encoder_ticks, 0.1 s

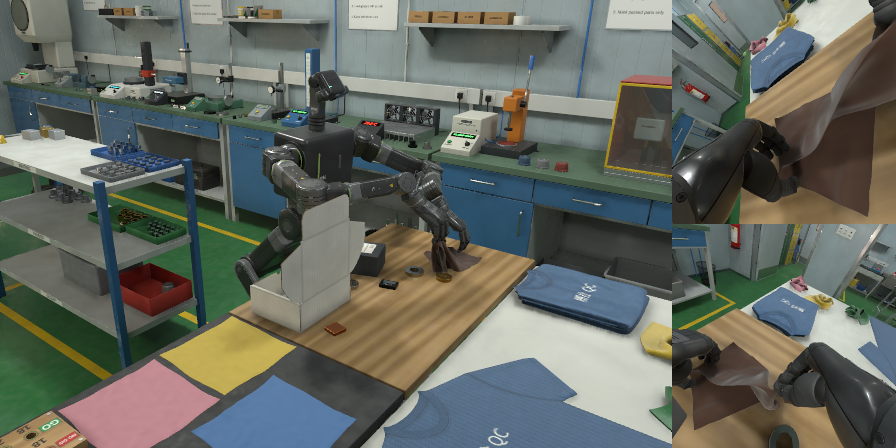R joints 88 28 -85 93 62 -59 66, 564 -2 950, -6 30 -95, 98 19 0, 0, tips 11 43 125, 20 47 124, 3 54 126, -13 47 122, -28 49 109. L joints 63 38 -69 105 32 -84 71, 534 163 843, 0 0 -100, -98 -19 0, 40, tips 15 -19 125, 21 -74 126, 4 -74 126, -12 -75 121, -27 -77 109. Torso joints 267. Base. Camera 1434 -1524 1659, -61 70 -36, 75 66 1
3054,2363,1080,3101,2756,1375,2795,0,11,43,125,20,47,124,3,54,126,-13,47,122,-28,49,109,2762,2485,1260,3239,2411,1095,2860,40,15,-19,125,21,-74,126,4,-74,126,-12,-75,121,-27,-77,109,267,0,0,2048

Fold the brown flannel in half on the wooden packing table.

3054,2363,1080,3101,2756,1375,2795,0,17,67,115,19,36,120,5,45,122,-13,48,122,-28,50,109,2757,2484,1258,3237,2405,1100,2862,40,15,-19,125,21,-75,126,4,-74,126,-13,-75,122,-27,-77,109,267,0,0,2048
